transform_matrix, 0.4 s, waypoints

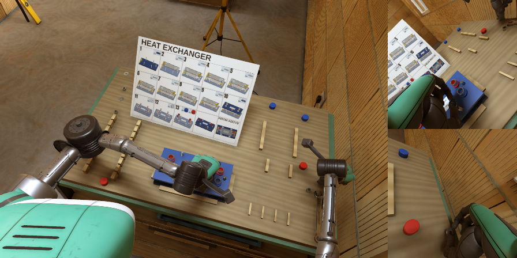R 697 -410 39, 0 -1 -100, 86 -50 0, 7, tips 17 31 107, 18 61 109, 6 45 63, -10 43 56, -22 42 50. L 454 -82 107, 0 0 -100, -100 1 0, 8, tips 18 -31 107, 18 -62 108, 6 -46 63, -10 -43 56, -22 -42 51. Base. Camera 83 -211 907, 53 27 -81, 49 -87 4
right matrix: 0.503 0.864 -0.003 0.697 0.864 -0.503 -0.006 -0.410 -0.006 0.000 -1.000 0.039; gripper: 0.007; thumb: 0.017 0.031 0.107; index: 0.018 0.061 0.109; middle: 0.006 0.045 0.063; ring: -0.010 0.043 0.056; little: -0.022 0.042 0.050
left matrix: -0.008 -1.000 0.000 0.454 -1.000 0.008 0.003 -0.082 -0.003 0.000 -1.000 0.107; gripper: 0.008; thumb: 0.018 -0.031 0.107; index: 0.018 -0.062 0.108; middle: 0.006 -0.046 0.063; ring: -0.010 -0.043 0.056; little: -0.022 -0.042 0.051
base: 0.000 0.000 0.000

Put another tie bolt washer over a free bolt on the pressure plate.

right matrix: 0.503 0.864 -0.003 0.697 0.864 -0.503 -0.006 -0.410 -0.007 0.000 -1.000 0.039; gripper: 0.000; thumb: 0.018 0.036 0.104; index: 0.019 0.054 0.105; ring: -0.010 0.042 0.056; little: -0.021 0.042 0.051
left matrix: -0.008 -1.000 -0.012 0.451 -1.000 0.008 -0.005 -0.081 0.006 0.012 -1.000 0.088; gripper: 0.000; thumb: 0.017 -0.035 0.104; index: 0.019 -0.055 0.105
